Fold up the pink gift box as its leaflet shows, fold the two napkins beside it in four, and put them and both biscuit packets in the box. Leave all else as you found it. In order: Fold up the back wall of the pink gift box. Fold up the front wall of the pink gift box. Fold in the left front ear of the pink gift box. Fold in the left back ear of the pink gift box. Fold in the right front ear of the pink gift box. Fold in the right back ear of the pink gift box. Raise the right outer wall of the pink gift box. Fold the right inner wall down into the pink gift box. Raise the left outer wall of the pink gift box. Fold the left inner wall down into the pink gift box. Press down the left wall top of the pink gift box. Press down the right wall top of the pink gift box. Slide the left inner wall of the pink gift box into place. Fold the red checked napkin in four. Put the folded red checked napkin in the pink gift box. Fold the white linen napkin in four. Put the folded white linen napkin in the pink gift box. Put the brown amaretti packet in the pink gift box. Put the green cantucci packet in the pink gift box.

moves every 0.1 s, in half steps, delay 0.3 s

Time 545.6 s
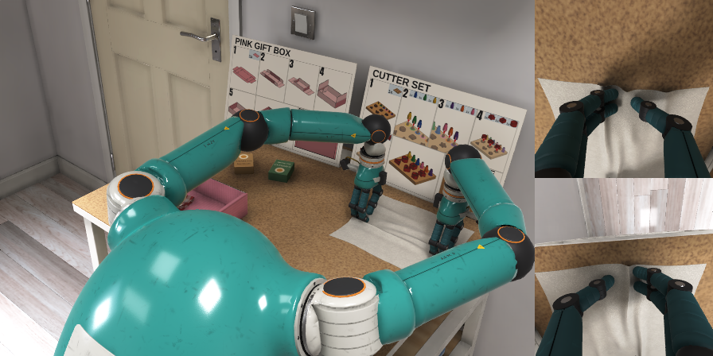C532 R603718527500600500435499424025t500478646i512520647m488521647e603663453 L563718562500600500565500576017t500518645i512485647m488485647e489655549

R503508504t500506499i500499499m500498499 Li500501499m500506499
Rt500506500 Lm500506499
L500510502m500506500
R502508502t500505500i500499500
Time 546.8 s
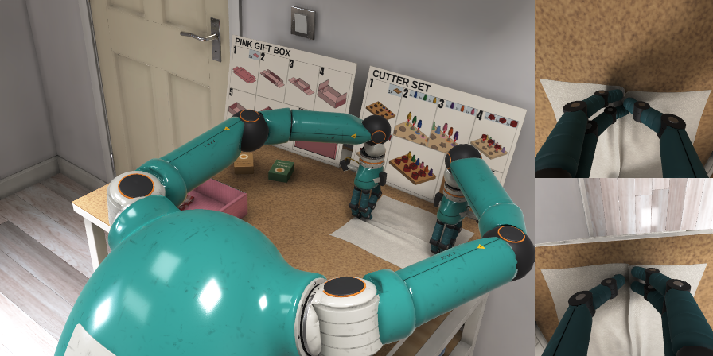C532 R604718528500600500435500424007t500493646i512518647m488517646e603663453 L563719562500600500565500576000t500506642i512493644m488502644e490655549

Rm500488496
R500508500
hold
R500510500
L500510500
Lt500490495
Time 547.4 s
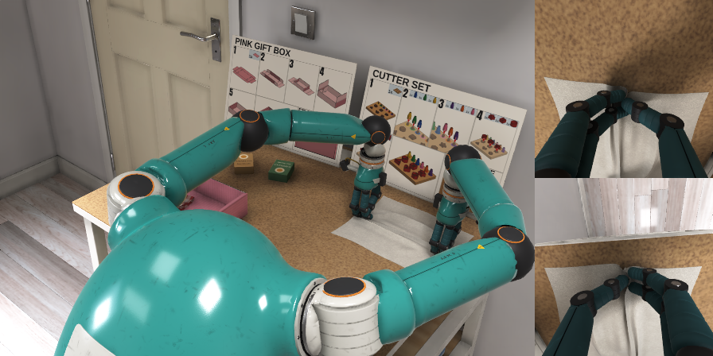C532 R603718528500600500435500424000t500498644i512513645m488513645e603663453 L563719562500600500565500576000t500505641i512494644m488503644e489655549

hold
hold
hold
L500508502
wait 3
L500510500
hold
hold
L500508502
hold
hold
R500502500 L500502500
R500496500 L500496500
R500494500 L500492500
R502492500i500489496 L500488500
R502488500 L500488500
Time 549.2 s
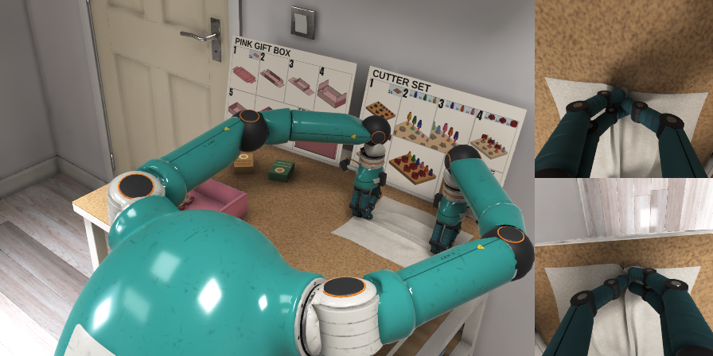C532 R603718528500600499435499424000t500498644i512513645m488513645e603663453 L563719562500600500565500576000t500505641i512494644m488503644e489655550

R500486500 L500486502i500508497
R500484500 L500484502
R500482500 L500482500
R502480500 L498482500m500510495
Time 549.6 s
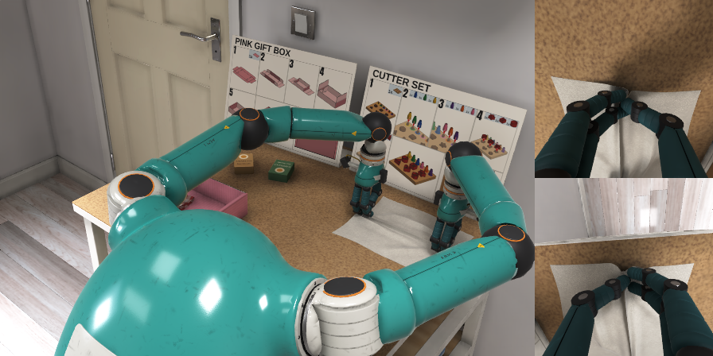C532 R603716528500600499435499424000t500499643i512513645m488512645e603662453 L563716562500600500565500576000t500505641i512495644m488503644e489654549

R502480500 L498480500i500508496
R500482500 L500482500t500490495
R500482500 L500482500
R500484500 L500486500
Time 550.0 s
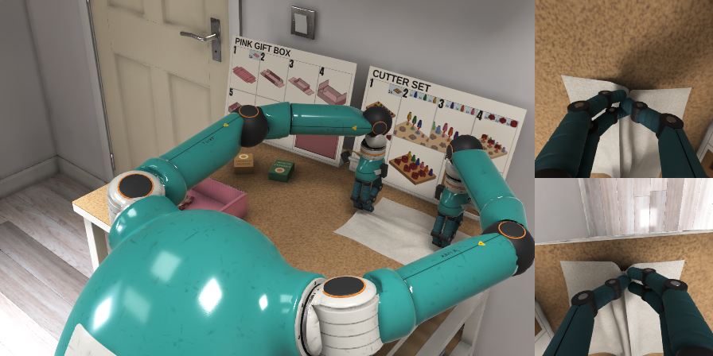C532 R604712528500600500435499424000t500499643i512513645m488512645e603660453 L563712562500600500565500576000t500505641i512495644m488503644e489652549

R500488500 L500488500
hold
R500498500 L502498500
hold
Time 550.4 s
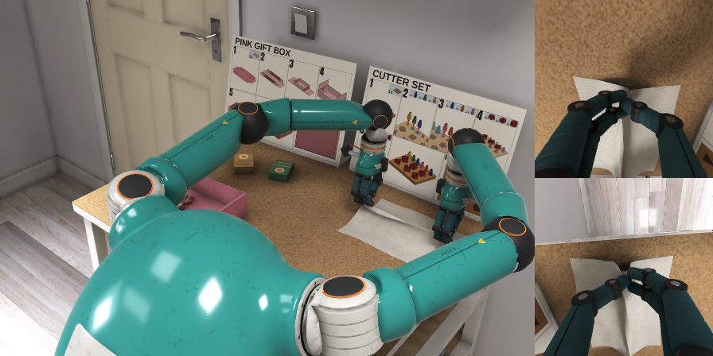C532 R604708528500600500435499424000t500499643i512513645m488512645e602659453 L563709563500600500565500576000t500505641i512496644m488503644e489650549

L500500500
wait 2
R500496500 L500494500
R500490500 L500488500
R500484500 L500484500
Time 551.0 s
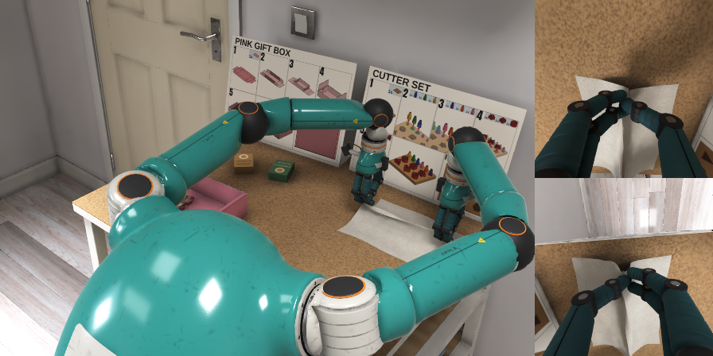C532 R604708528500600499435499424000t500499643i512513645m488512645e602658454 L563708562500600500565500576000t500505641i512496644m488503644e489650549

R500484500 L500484500
R500482500 L500482500
R498480502 L498480500
R498476502 L498478502
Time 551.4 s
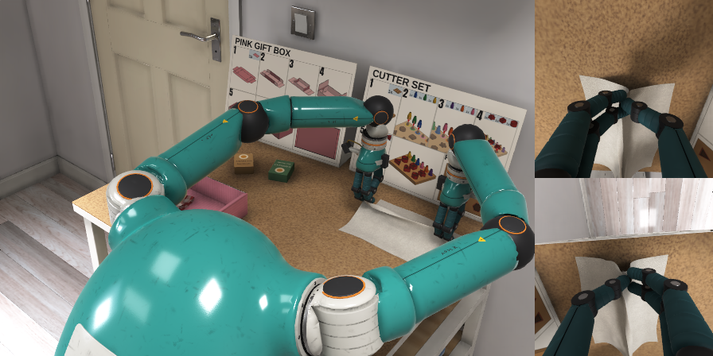C532 R604706528500600499435499424000t500499643i512513645m488512645e602658454 L563706562500600500565500576000t500505641i512496644m488503644e489648548

R498474502 L498474502
R498472500 L500472500
R498472500 L498472502
R496472503 L496472503
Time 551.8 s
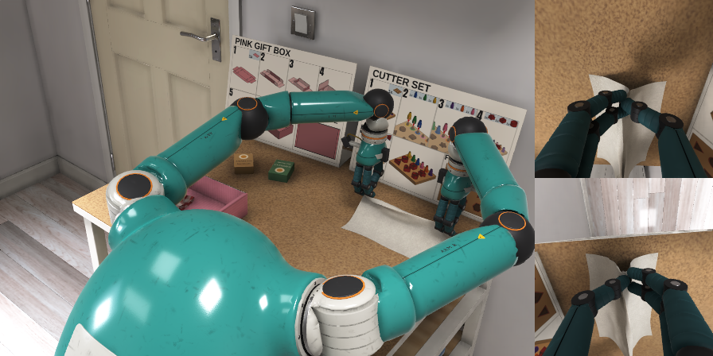C532 R603701528500600499435499424000t500499643i512513645m488512645e602656454 L563702563500600500565500576000t500505641i512496644m488503644e489646548

R497472505 L496472503
R495474505 L495474505
R493474505e493480507 L493476505
R493478507 L493478507
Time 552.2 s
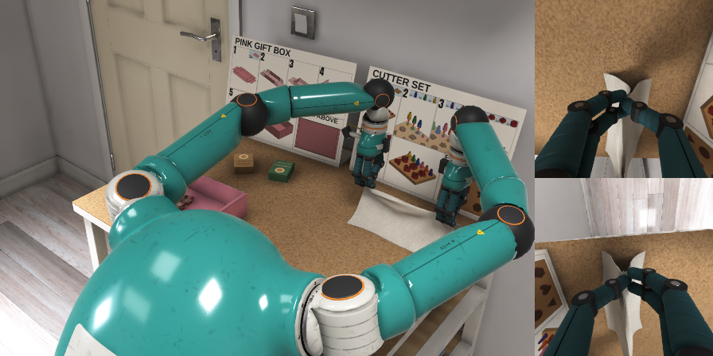C532 R603695528500600500435499424000t500499643i512513645m488512645e601653455 L562695563500600500565500576000t500505641i512496644m488503644e489643547

R493480507 L491480508
R491484508 L491482508
R491486508 L493488505
R493488505 L493488505
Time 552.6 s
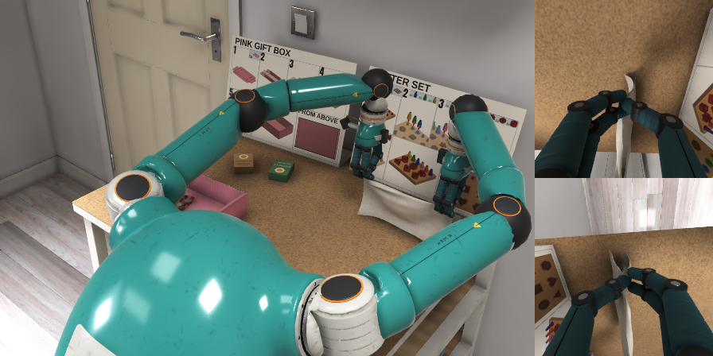C532 R602690529500600499435499424000t500499643i512513645m488512645e599649457 L561690564500600500566500576000t500505641i512496644m488503644e489641547

R495490505 L495490505
L496494503
hold
R500500500
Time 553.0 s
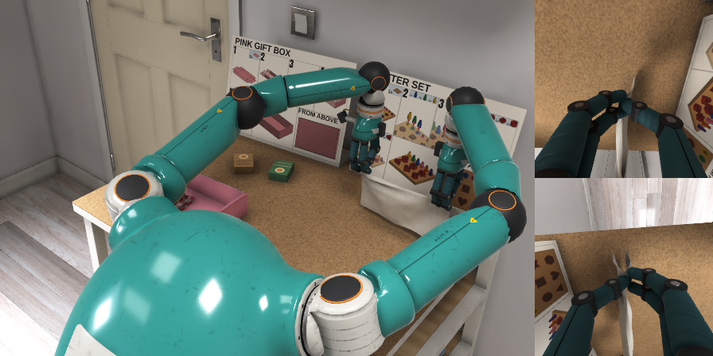C532 R600687531500600499435499424000t500499643i512513645m488512645e598648459 L559687566500600500565500576000t500505641i512496644m488503644e487640547

hold
hold
hold
hold
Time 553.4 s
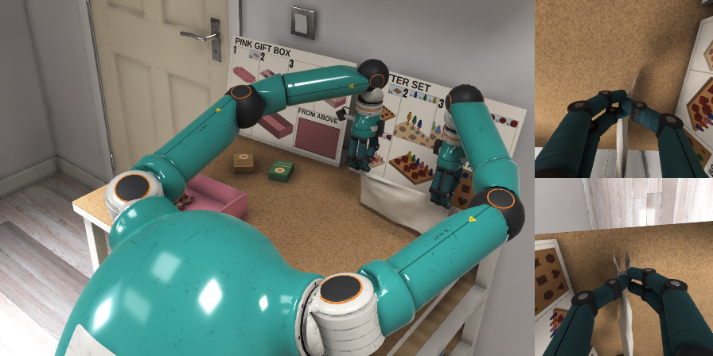C532 R599686531500600499435499424000t500499643i512513645m488512645e597647459 L559686566500600500565500576000t500505641i512496644m488503644e487639548

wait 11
R495504497 L496504499
R491510494 L491510496
R489512494 L487512495
R487512495 L486512493
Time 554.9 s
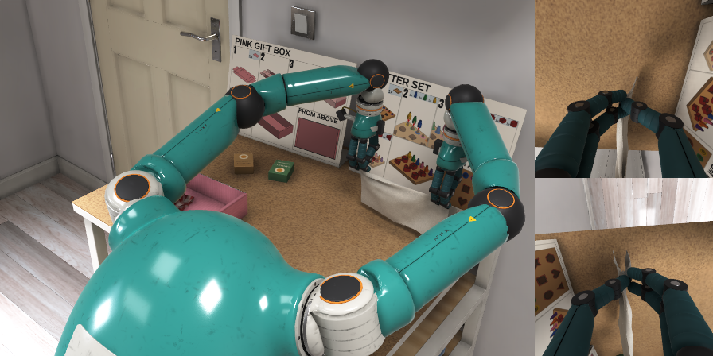C532 R599686531500600499435499424000t500499643i512513645m488512645e597647459 L559686566500600500566500576000t500504641i512496644m488503644e487639548

R486512493 L486512493
R486512491 L486512491
R485510489 L485512489
R484510489 L484510489
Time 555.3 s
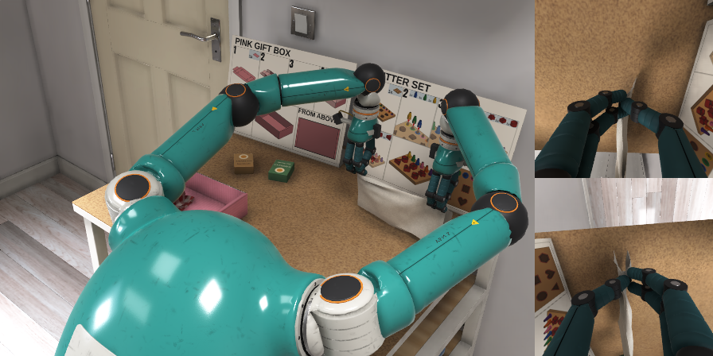C532 R597688530500600499435499424000t500499643i512513645m488512645e599649458 L556688565500600500566500576000t500504641i512496644m488503644e484640550

R483510487 L483510487
R480510484 L481510485
R478508482 L478508482
R478508480 L478508480
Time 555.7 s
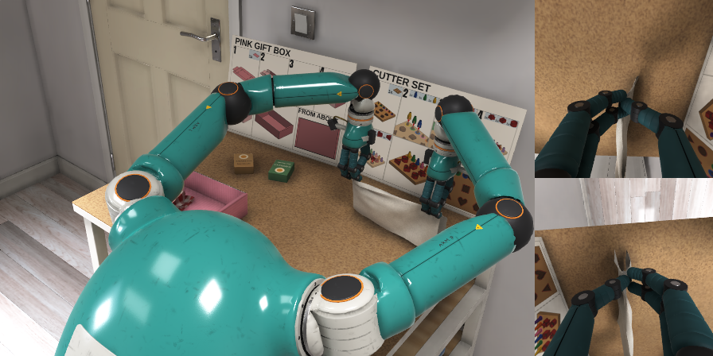C532 R594691528500600500435500424000t500499643i512513645m488512645e600650456 L553691562500600500566500576000t500504641i512496644m488503644e479640553

R477510478 L477510478
R475510476 L475510476
R475510474e510498478 L473510475
R475510474 L474510473
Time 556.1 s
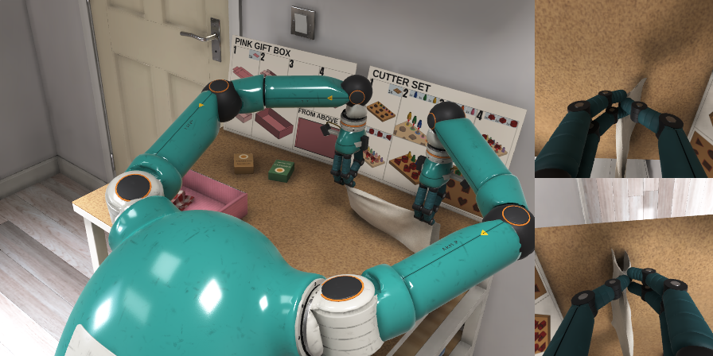C532 R589692524500600500435500424000t500499643i512513645m488512645e602652452 L549693559500600500566500576000t500504641i512496644m488503644e474640556

R475512474 L474512473
R474514473 L474516473
R474516473500500502500 L474518473
R476520472 L475520474e483496505
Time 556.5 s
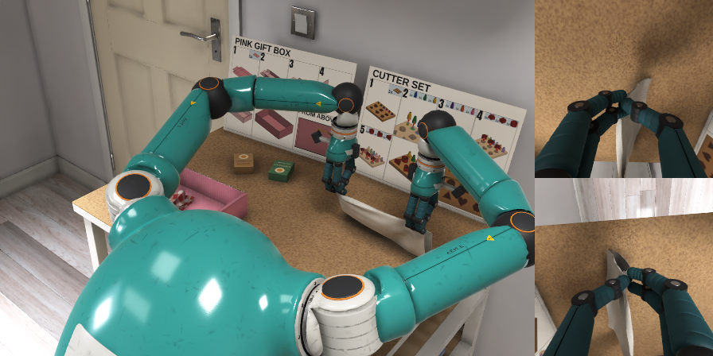C532 R584695518500600500435500424000t500499643i512513645m488512645e604652448 L543695553500600500565500576000t500504641i512496644m488503644e468639559

R476524474 L475522474
R476522474 L476522474
R476524474 L476524474
R477522476 L478524474
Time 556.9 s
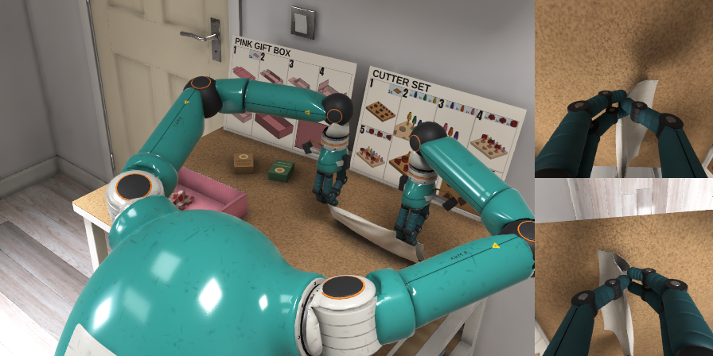C532 R578699512500600500435500424000t500499643i512512645m488512645e606654444 L538699547500600500565500576000t500504641i512496644m488503644e464639560

R479522476 L479524476
R479524476 L479522478
R479522478 L479522478498500500500
R481520477 L479522478
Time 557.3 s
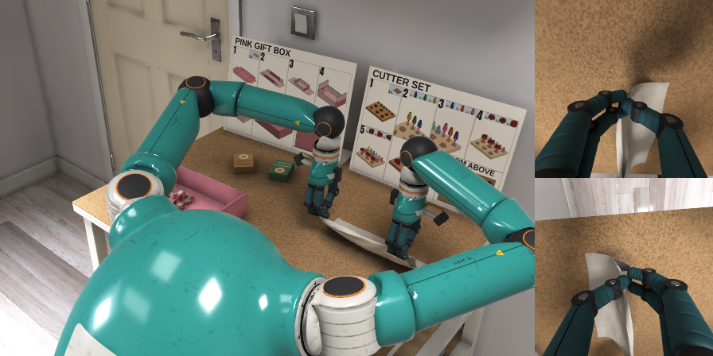C532 R573704507500600500435500424000t500499643i512512645m488512645e608656441 L533704541500600500566500576000t500504641i512496644m488503644e461640562

R482520479 L482520479
R484518481 L484518481
R484516483 L484516483
R484516483 L484514483
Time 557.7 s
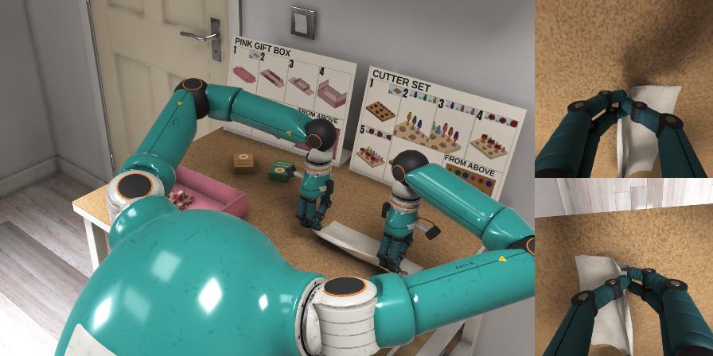C532 R569709502500600500435500424000t500499643i512512645m488512645e609658438 L528709537500600500565500576000t500504641i512496644m488503644e458642563

R484514483e501500496 L486512482
R487512484e501496496 L487512484e498498500
R487510484 L487510484
R489508486 L487508486
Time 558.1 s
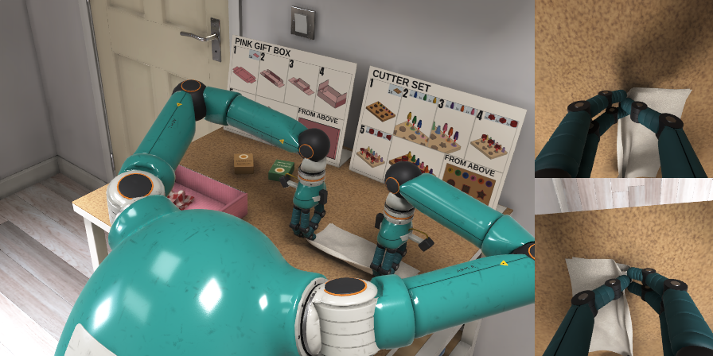C532 R565712498500600500435500424000t500499643i512512645m488512645e609660437 L525713533500600500566500576000t500504641i512496644m488503644e457643563

R489510488 L489510488
R490508490 L489508488
R489508488 L489508488
R492506489 L490506490
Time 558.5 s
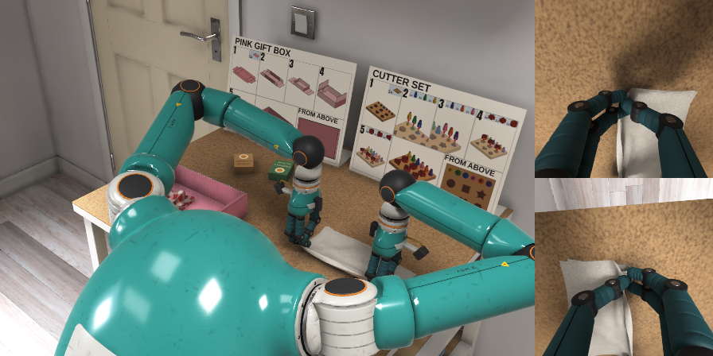C532 R563715494500600500435500424000t500499643i512512645m488512645e610659436 L522715529500600500565500576000t500504641i512496644m488503644e456643563

R495504493 L495504495
hold
hold
hold
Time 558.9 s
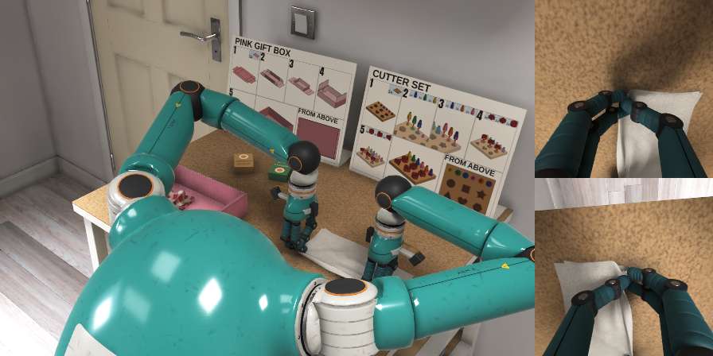C532 R561716492500600500435500424000t500499643i512512645m488512645e610660435 L520717527500600500566500576000t500504641i512496644m488503644e456644564

Rt500512493i500490497 Lt500492496i500507497m500508496
Rt500502498i500494499m500494499 Lt500498500i500501500m500499499
Rt500492501i500498501m500498501 Lt500506503i500495502m500489502
Rt500488502i500500502m500500502 Lt500508504i500493502m500486502
Rt500488502 Lt500510504i500493502m500488502
Rt500493501i500501501 Lt500506502
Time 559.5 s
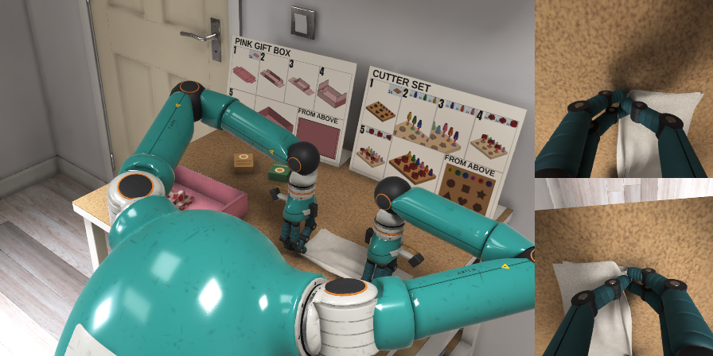C532 R560717491499600500435500424000t500499644i512512645m488512645e610660435 L520717527500600500565500576000t500505642i512495644m488502645e456644564

Rt500494500i500504500m500505500 Lt500506501i500494501m500493501
R500498500 L500498500t500504500m500495500
Li500497500
hold
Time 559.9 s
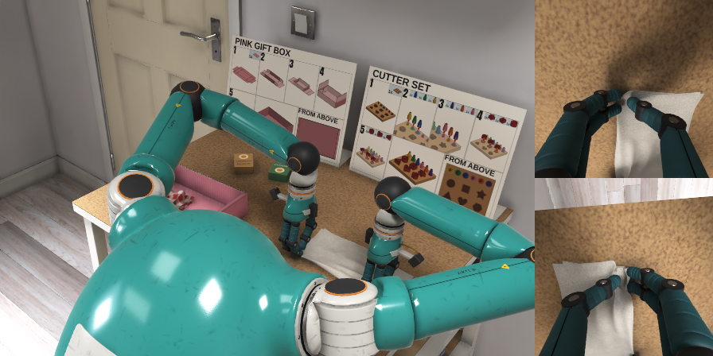C532 R560717491499600500435500424009t500486646i512512647m488512647e610660435 L520717527500600500565500576008t500514646i512488646m488489646e456644564

Rt500496500i500505500m500504500 Lt500504500i500496500m500495500
R500498500 L500498500
Rt500494500i500506500m500506500 Lt500506500i500493500m500493500
R500496500 L500496500
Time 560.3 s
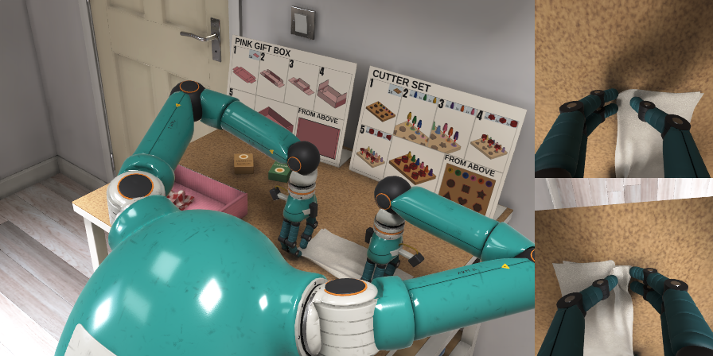C532 R560716491499600500435500424016t500483645i512516647m488516647e610660435 L520717526500600500566500576016t500517646i512484647m488484646e456644564

R500490500t500496500i500504500m500504500 L500490500t500504500m500496500
R500478500 L500478500i500498500
R500472500t500498500i500503500m500502500 L500472500t500502500i500498500m500498500
R500474500m500502500 L500472500
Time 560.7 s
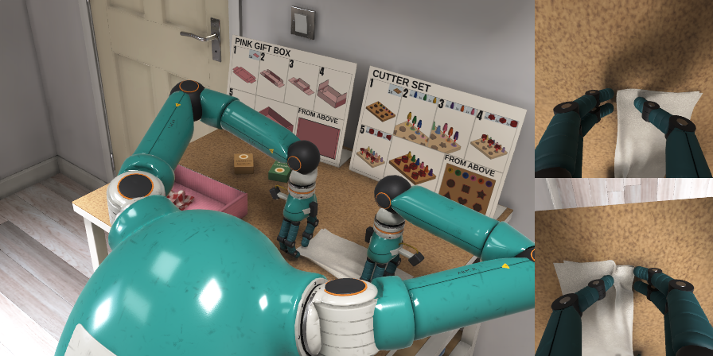C532 R560716491499600500435500424028t500477645i512522647m488522647e610660435 L520716526500600499565500576029t500523646i512478647m488478647e456644564

R500480502500504500500t500499500 L500478500500502500500t500502500i500498500m500498500
R500486502500510500500 L502482502498508500500
R498490502500516500500 L504484501498514500500t500502500i500498500m500498500
R498492502498518500500 L505486505498518500500
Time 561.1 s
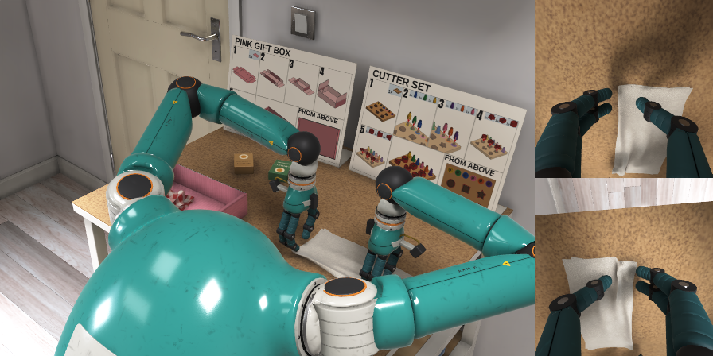C532 R560710491500600500435500424033t500475645i512525647m488524647e610658435 L520710526500600500566500575033t500526646i512476647m488476647e455641563

R496492503498520500500t500499500 L509486506496522501500t500503500i500497500m500497500
R495492503500524500500 L512488510496524499500
R493492505500526500500 L516488511496526499500t500503500i500497500m500497500
R491492508500526500500 L521488514494526499500
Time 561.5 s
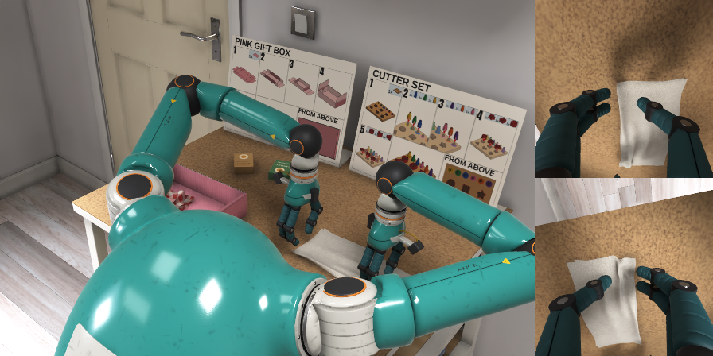C532 R560708492499600499426499433034t500474645i512525647m488525647e609656436 L521707527500600498574502568037t500528646i512474647m488474647e455640563

R490494510500528500500m500501500 L526488517494528499500t500503500i500497500m500497500
R488494511500532498500 L531488520496530499500
R486494511500532498500 L533490520496532499500t500504500i500496500m500496500
R484496513500532500500e493490518 L535490520494534499500e529502492
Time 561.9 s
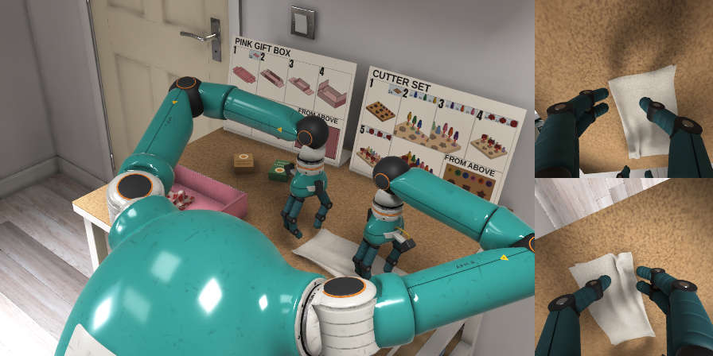C532 R558706493499600500414499449035t500473645i512525647m488525647e609655437 L525704530499600494586504552043t500531646i512471647m488471647e456641563

R484498513500534500500i500501500 L536490519494534499500t500504500i500496500m500496500
R484498513500536500500 L536492517496534499500
R485498515500534500500 L533494514494534499500t500504500i500496500m500496500
R487498515500534500500 L535492511494536499500
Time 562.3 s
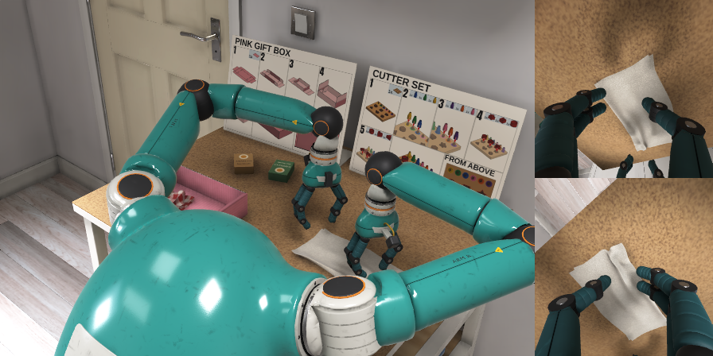C532 R555705496500600500404500471035t500473645i512525647m488526647e607654442 L532702534498599490596505529051t500534646i512467647m488467647e460642562

R487500515500534500500t500499500 L535492509494536499500t500503500i500496500m500496500
R487500515500534500500 L536492505496534499500
R487500515500534500500 L537494503496532499500t500503500i500497500m500497500
R487500515500534500500 L537494503496532499500
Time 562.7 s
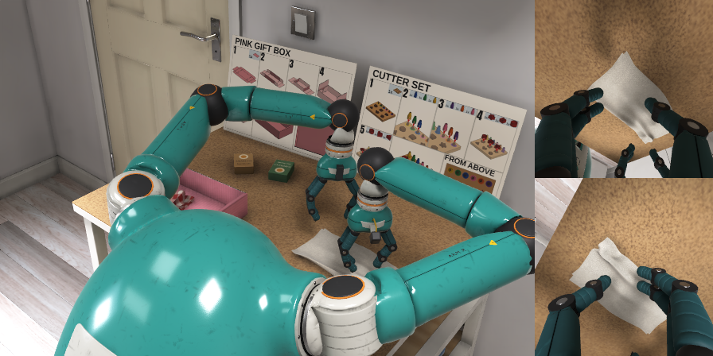C532 R552705499500600500400500497036t500473645i512526647m488526647e605653446 L539700537495599486600506502058t500538646i512463647m488463647e468644560

R487500515500532500500 L535494501494532499500t500503500i500497500m500497500
R487500515500530500500 L537494501494530499500
R489502515500526500500m500501500e493492514 L535496499496528499500t500503500i500497500m500497500
R489502515500524500500 L532496498498526498500
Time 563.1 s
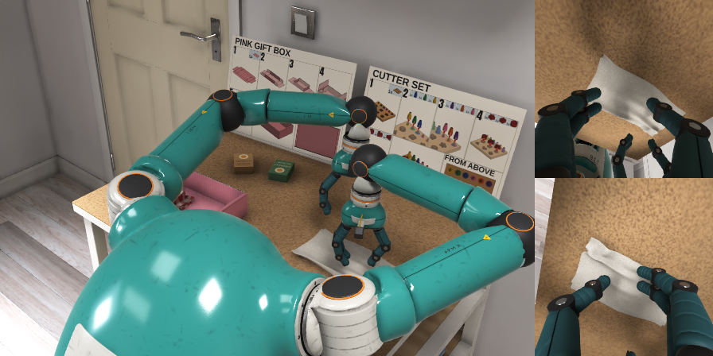C532 R549705502500600500403500523036t500473645i512526647m488526647e603653450 L547698538491598484597505477064t500541646i512461647m488460647e477646557

R489500515500524500500 L530496498498524498500t500502500i500498500m500498500
R491500514500522500500 L530496498496522499500
R492502512500520500500 L528500496496520499500t500502500i500498500m500498500
R492502510502520500500 L526500497498518498500
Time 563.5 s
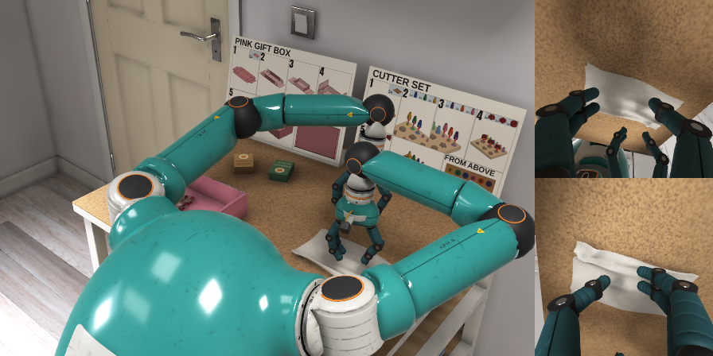C532 R546705505500600499409500542037t500473645i512526647m488526647e601652454 L554697537488598482590503457069t500544646i512458647m488458647e486648551

R492502510502518500500 L524500497498516500500t500502500i500498500m500498500
R492502510500516500500 L522498496498516500500
R494502509500514500500i500501500 L520500496498516498500i500498500m500498500
R494502509500514500500 L520500498498514498500t500501500
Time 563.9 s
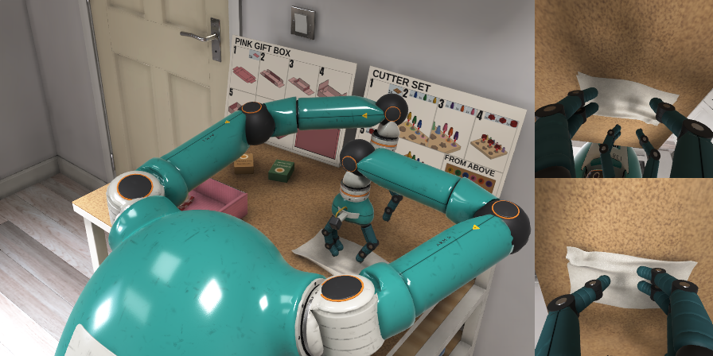C532 R544705508500600500417500556037t500473645i512526647m488527647e600652457 L560697537486597481583501445073t500545646i512456647m488456647e493648545

R495502507500510500500 L514500499500510500500
L508500498
L502500500
R498498500500500500500
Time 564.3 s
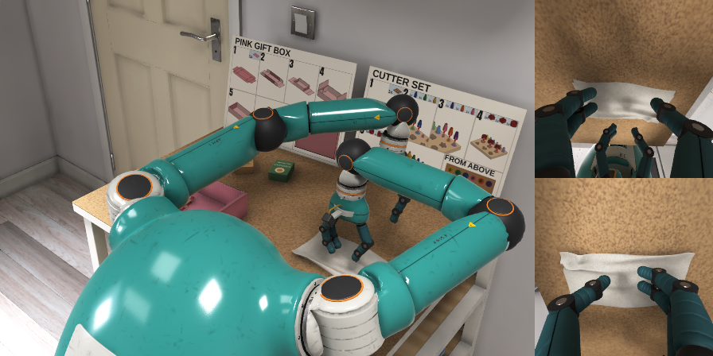C532 R543706510500600500423500564037t500473645i512527647m488527647e598652459 L564697536484597481576500436075t500547646i512455647m488454647e499649539

hold
R498504500500502500500i500499500m500499500
R496514501500504500500
R494524501500504500500
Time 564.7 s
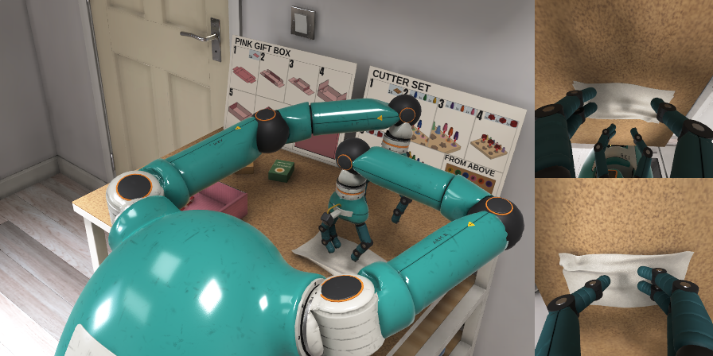C532 R543706510500600500424500565037t500473645i512527647m488527647e598652460 L565697536484597482576500435076t500547646i512454647m488454647e500649538

R493528504
R493530504500502500500
R494530501
R496526501
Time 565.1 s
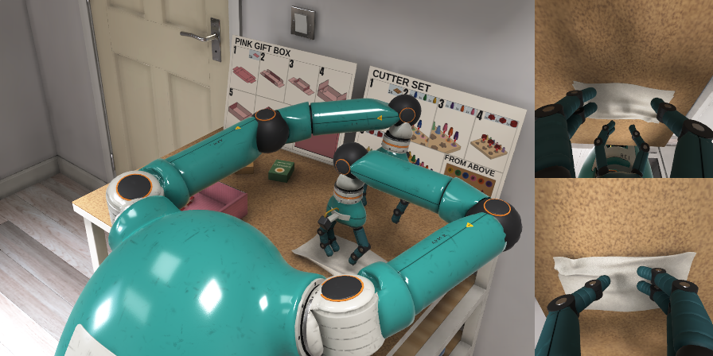C532 R542709510500600500426500567037t500472645i512526647m488526647e598654460 L565697536484597482576500435076t500547646i512454647m488454647e500649538

R498522500
R500516500
R500510500
R500506500
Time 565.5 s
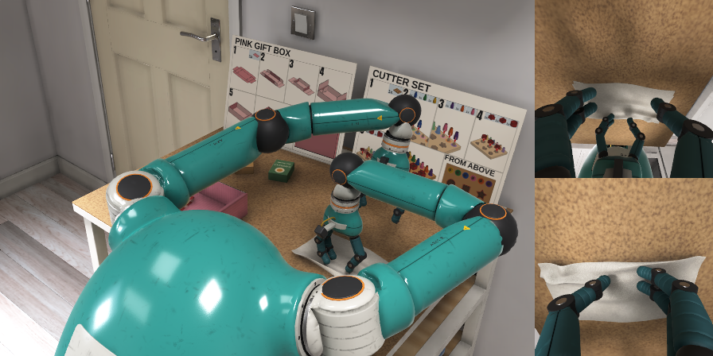C532 R540715511500600500426500567036t500472645i512526647m488526647e597657462 L565697536484597482576500435076t500547646i512454647m488454647e500649538

Ri500501500
hold
hold
Ri500502500
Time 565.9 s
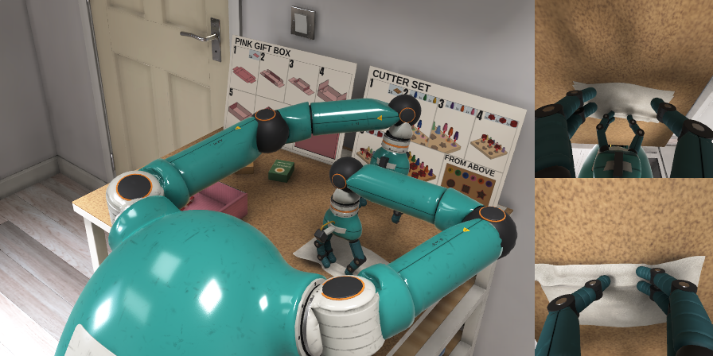C532 R540717511500600500426500567036t500472645i512525647m488526647e597659462 L565697536484597482576500435076t500547646i512454647m488454647e500649538

R500502500
R500508500
R500512500
R500512500
Ri500501500m500501500
Rt500501500
R502508500
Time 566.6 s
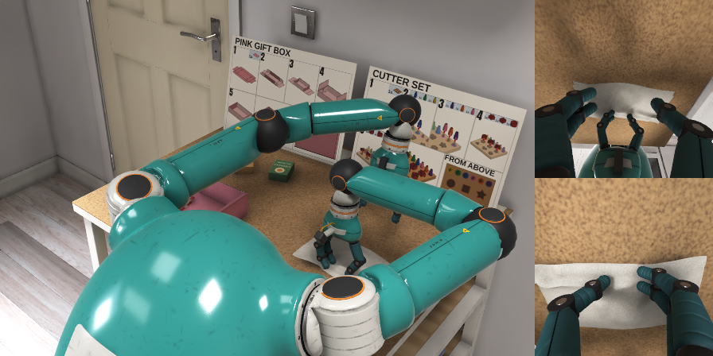C532 R540718511500600500426500567036t500472645i512526646m488525647e597659462 L565697536484597482576500435076t500547646i512454647m488454647e500649538

R500506500
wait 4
Rt500505500i500496500m500496500 L500500500
R502508500
Rm500496500
Rt500499500i500496500m500496500
R500506500t500499500i500496500m500496500
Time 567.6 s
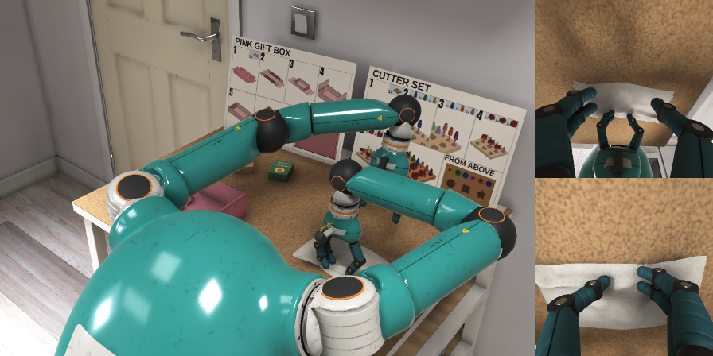C532 R540718511500600500426500567036t500473645i512525646m488525646e597660462 L565697536484597482576500435076t500547646i512454647m488454647e500649538

Ri500496500m500496500
Ri500496500m500496500
Ri500496500m500496500
R502508498i500496500m500496500
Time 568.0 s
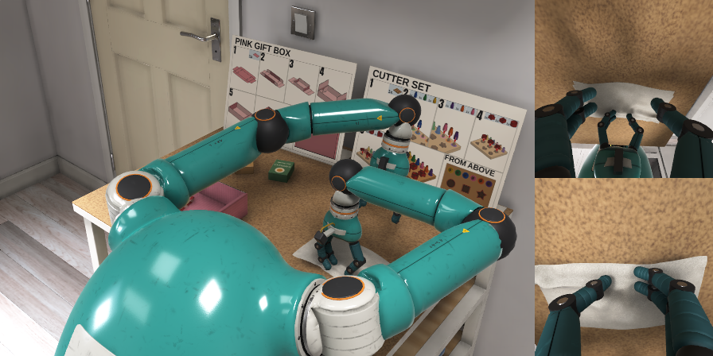C532 R540718511500600500426500567030t500474645i512521646m488521646e597659462 L565697536484597482576500435076t500547646i512454647m488454647e500649538

Ri500496500m500496500
Ri500496500m500496500
Ri500496500m500496500
Ri500495500m500496500
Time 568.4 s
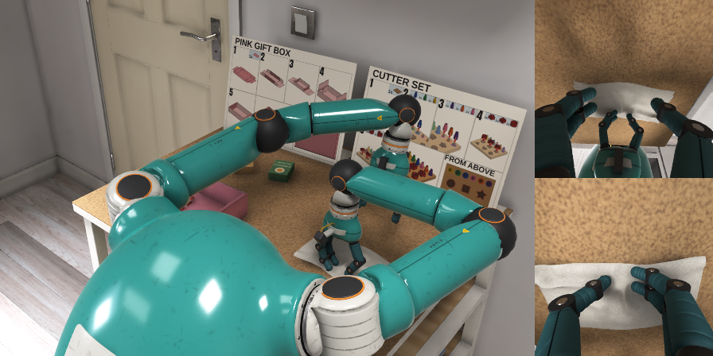C532 R540718511500600500426500567026t500474645i512517646m488517646e597660462 L565697536484597482576500435076t500547646i512454647m488454647e500649538

Rm500496500
R502506500i500495500m500496500
Ri500499500m500496500
R502508498m500496500
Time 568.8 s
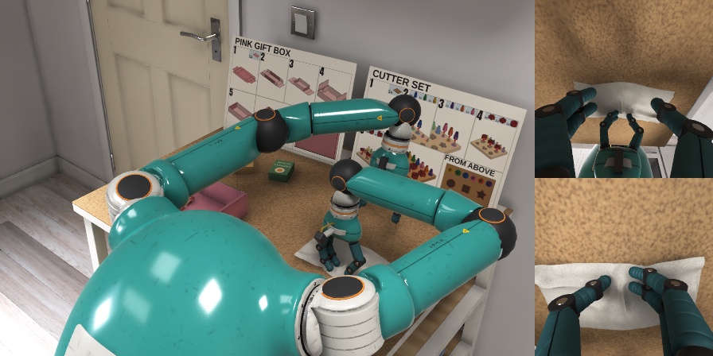C532 R540718511500600500426500567023t500473645i512515647m488513646e597660462 L565697536484597482576500435076t500547646i512454647m488454647e500649538

Ri500501500m500495500
Rm500495500
Rm500495500
Rm500495500
